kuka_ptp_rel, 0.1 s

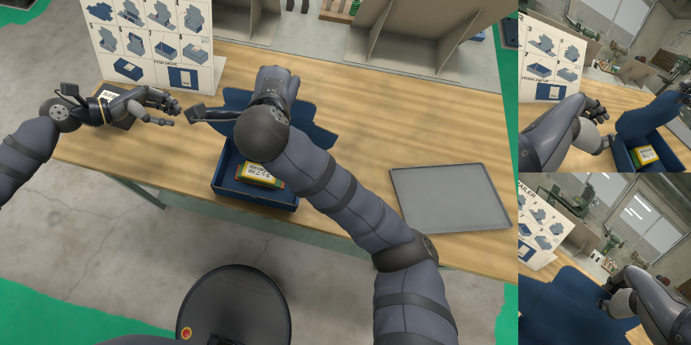R joints 55 12 -56 109 6 -93 55, 581 17 1122, 37 4 -93, 92 9 38, 0, tips 15 40 124, 22 53 125, 4 52 125, -12 53 122, -28 56 109. L joints 12 56 -16 98 107 -40 16, 543 253 1035, 3 -88 -47, -100 -3 0, 26, tips 15 -26 124, 21 -67 125, 4 -67 125, -13 -68 121, -27 -70 109. Torso joints 789. Base. Camera 254 -60 1527, 37 11 -92, 28 -96 -1

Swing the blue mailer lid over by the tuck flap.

R: GRIP(0.2)
R: SET_middle({middle_x -0.4, middle_y -1.0, middle_z -1.2})
L: GRIP(25.9)
